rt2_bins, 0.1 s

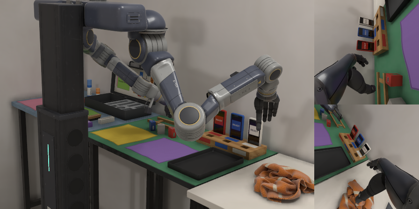R 388 -456 204, 0 0 -100, 86 50 0, 96, tips 15 -12 123, 21 106 124, 4 106 125, -13 107 122, -28 104 102. L 488 33 104, 61 25 -75, -55 81 -18, 72, tips 15 -3 125, 24 -90 126, 6 -90 125, -10 -40 66, -21 -39 59. Base. Camera -834 -1268 628, 65 72 -25, 74 -67 2

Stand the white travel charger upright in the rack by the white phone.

0 128 128 128 128 128 128 0 128 128 128 128 128 128 128 128 128 128 128 128 128 128 128 123 137 127 123 137 137 64 128 128 128 128 128 128 128 128 128 128 128 128 128 128 128 128 128 128
